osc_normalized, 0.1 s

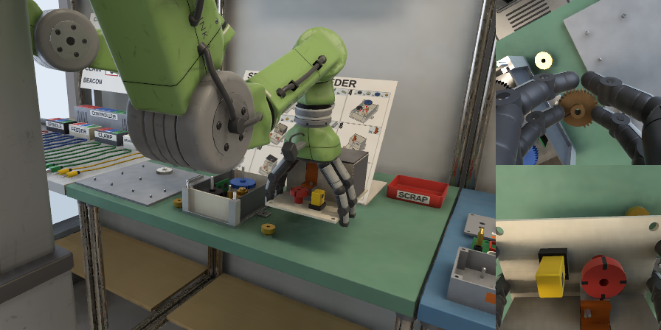R 359 -196 66, 7 0 -100, 1 100 0, 124, tips 18 -71 147, 18 68 147, -18 69 147, -18 -70 146. L 390 117 110, -24 12 -96, 47 88 -1, 1, tips 18 9 144, 18 -7 143, -18 -20 147, -18 20 147. Base. Camera -265 -447 335, 82 50 -29, 53 -85 3

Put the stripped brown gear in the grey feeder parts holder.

[0.000, 0.000, 0.000, 0.000, 0.000, 0.000, -0.73, 0.000, 0.000, 0.000, 0.000, 0.000, 0.000, 0.000, 0.000, 0.000, 0.000, 0.000, 0.000, 0.010, 0.105, -0.086, 0.000, 0.000, 0.000, 0.91, 0.000, -0.025, -0.004, 0.000, 0.029, -0.015, 0.000, 0.037, -0.013, 0.000, -0.030, -0.013, 0.000, 0.000, 0.000]
